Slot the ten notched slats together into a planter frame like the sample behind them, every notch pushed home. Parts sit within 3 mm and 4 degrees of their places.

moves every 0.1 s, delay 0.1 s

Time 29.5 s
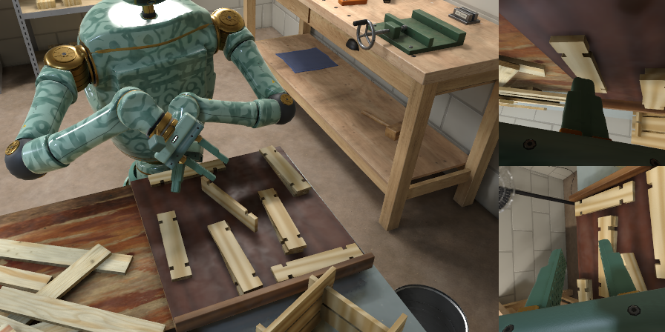C538 R486655444579558482440569459036e383656454 L452695472490570430599501487005e526677540

R501499502 L493495481501478501521
R502500503501500499500 L491499479501477501500
R503502503 L492505481500479500500
R503503502 L496513488500485500500e458498487
L500518494500493500500
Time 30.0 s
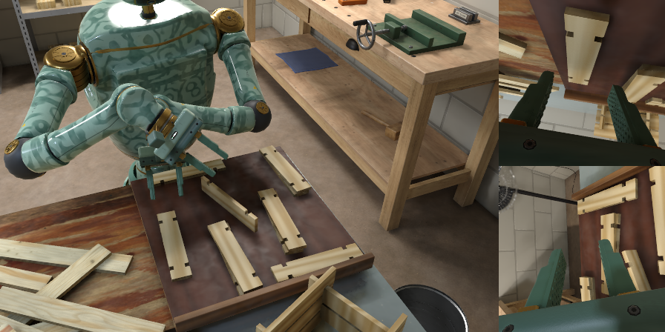C538 R485653446580558483441569459036e383655454 L448694463516571431597501524057e507678531

R504503500 L503515497500498500500
hold
hold
hold
hold
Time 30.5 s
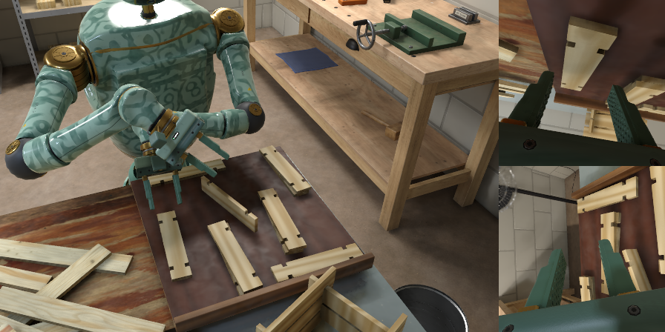C538 R486654446580558483441569459036e383655454 L448698462520571433595501530057e504678531

hold
hold
L502501499
hold
hold
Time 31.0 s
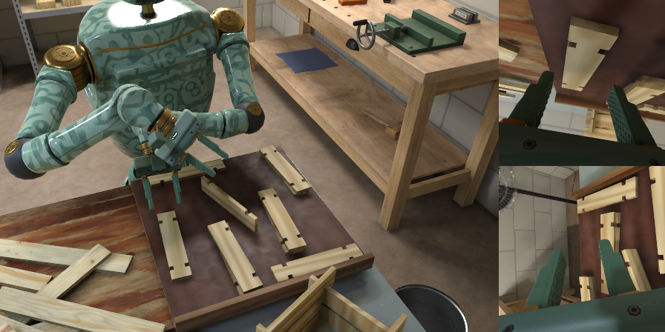C538 R485654446580558483441569459036e383655454 L447698462520571433595501530057e504678530

hold
L503510494
L504518489
L505523487
L505522487
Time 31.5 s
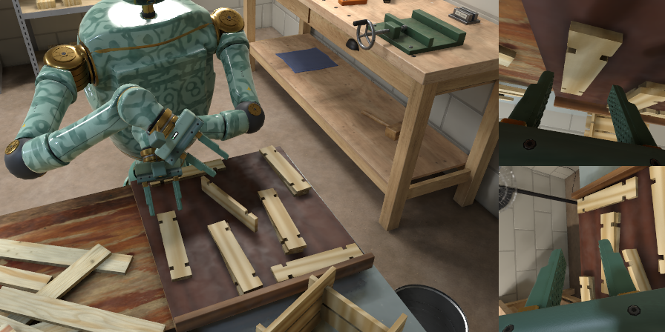C538 R485654446580558483441569459036e383655454 L448704458520571433595501530057e504678530

L505519490
L504515494
L502511498
L502507499500500500460
L501504500500500500460
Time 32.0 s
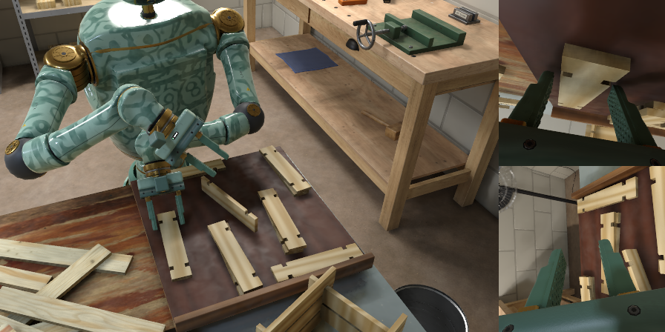C538 R485654446580558483441569459036e383655454 L449710455520571433595501530045e504678531

L502502500500500500460
L502502500500500501490
L502501500500500501490
L503491502500500500490e487494493
L504481505500501500500e491492492
L506475513500508500500e504492496
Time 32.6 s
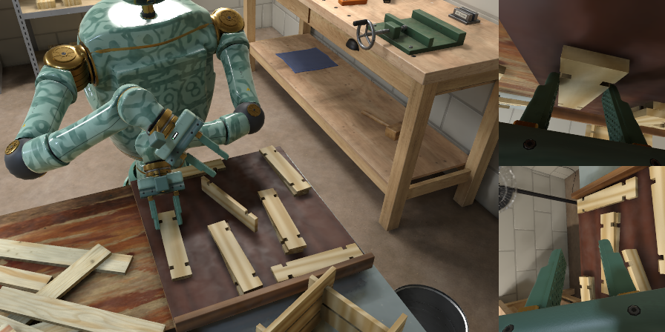C538 R485654446580558483441569459036e383656454 L449707456520571433596501530045e505677530

L507475521500516500500
R503501499 L509479526500522500500
L510485528500526500500
L511490531501527501500
L511492535501528501500
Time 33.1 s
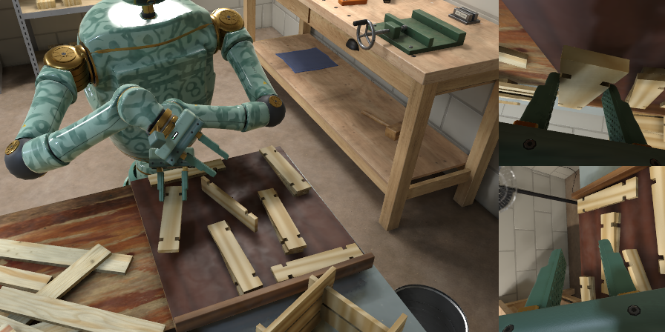C538 R486654446580558483441569459036e383655454 L452695468496571429600501495045e527674538

L512494538500528500500
L513496540500528500500
L514500542500528500500
L515503543500528500500
L515506542501528500500
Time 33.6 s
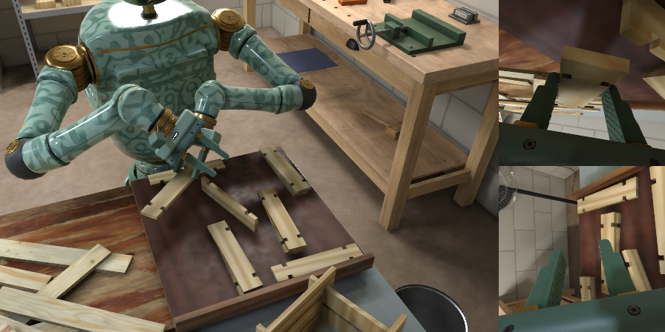C538 R486654446580558483441569459036e382655454 L458692487466570438588500452045e544672554

L514509540501528500500
L513511538501528501500
L512513535501527501500
L512516531500525501500
L511520527500521500500
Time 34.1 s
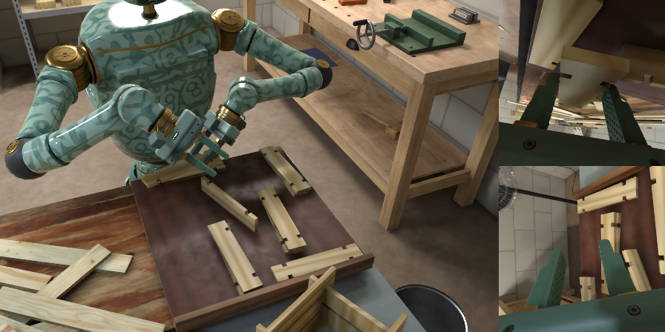C538 R486654446580558483441569459036e382655454 L464695508440570462554501416045e557667575

L509523518500513500500
L506523509
L503518502
L503513500
L502510500
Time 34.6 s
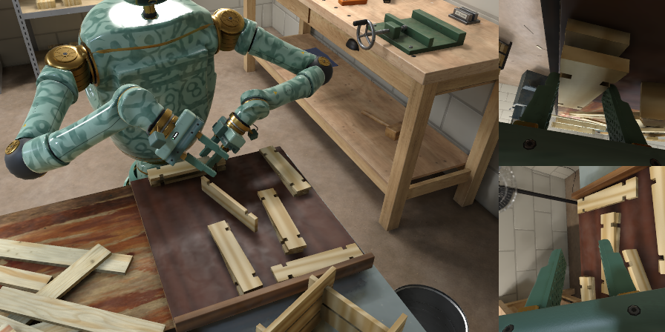C538 R486654446580558483441569459036e382655454 L466705517433570474536500407045e558669583

L503508500
hold
L503503499
hold
hold
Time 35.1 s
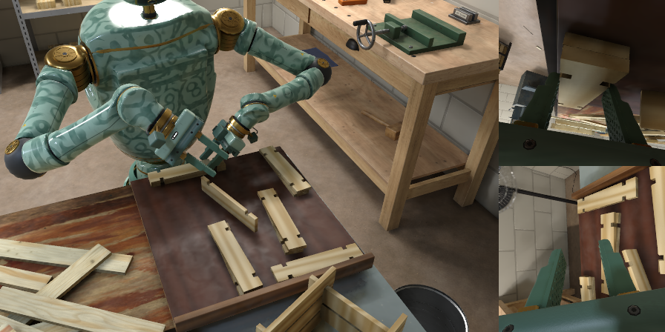C538 R485654446580558483441569459036e382655454 L466707517433570474537500407045e557670584

hold
L503503499500500500512
hold
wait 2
L502500499
L502491496
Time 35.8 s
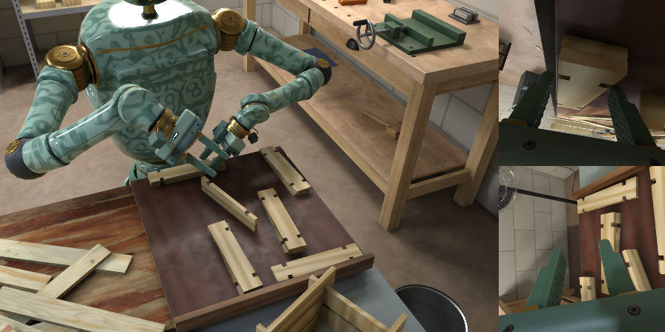C538 R486654446580558483441569459036e382655454 L467707517433570474537500407057e557670584

L503481491501498500500
L506478480501490500500
L508480469500482500500
L508484463500475501500
L509488461500472501500
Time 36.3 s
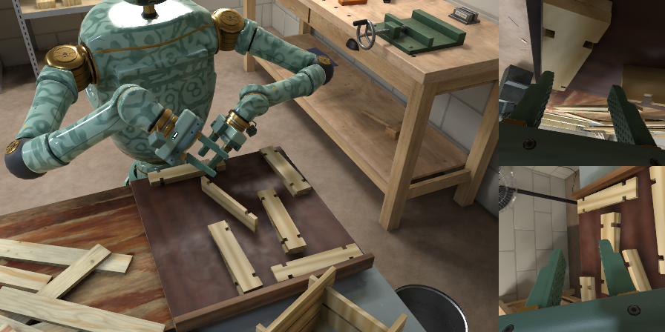C538 R485654446580558483441569459036e382655454 L468699509438571466549501413057e558666579

L510490459500471500500
L512492457500471500500
L512494455499471500500
L513495454499471500500
L513495454500471500500
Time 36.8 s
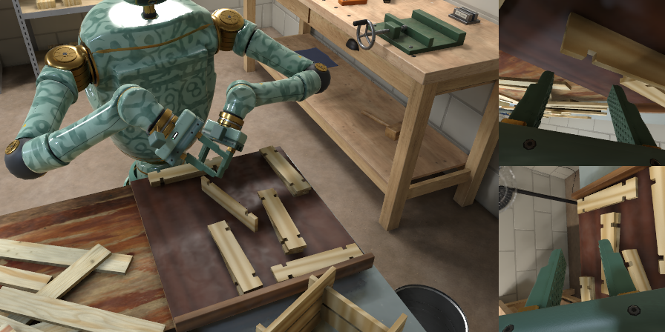C538 R485654446580558483441569459036e382655454 L472692485466570438588501453057e551667562

L513497455500471500500
L512499458500471500500
L512500460500471500500
L512502465500471500500
L512504469500471499500
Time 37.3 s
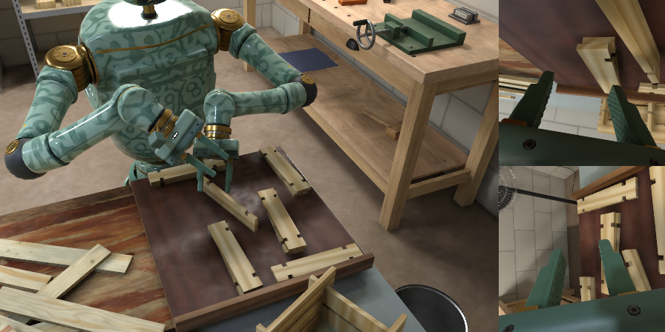C538 R485654446580558483441569459036e382655454 L477690464497571429600502498057e540667546

L511506474500474499500
L509508478500478500500e460495470
L507513484500485500500
L505516489500492499500
L504513494
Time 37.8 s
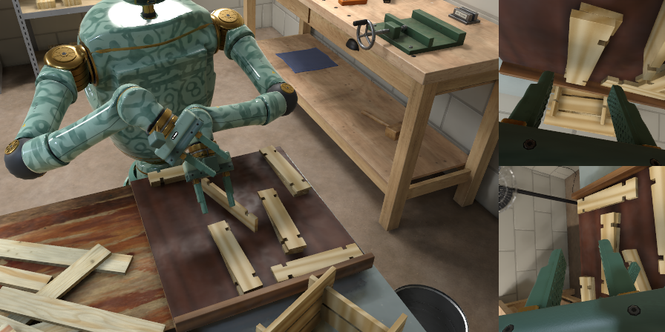C538 R485654446580558483441569459036e382655454 L481694451528571435591501540057e525667534

L503507498
hold
hold
L503510494501500501500
L505519489
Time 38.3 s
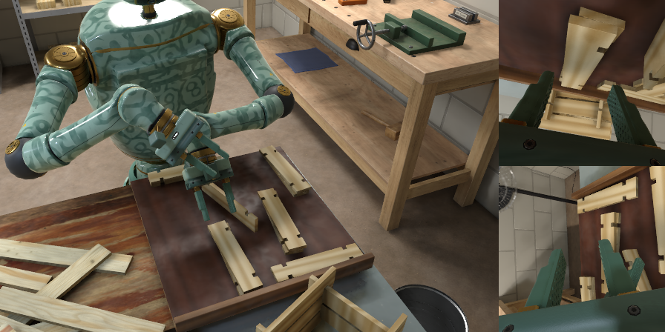C538 R486654446580558483441569459036e382655454 L482696450529571435591501541057e524667534

L506524487
L506523488
L505520491
L504515495
L502510497
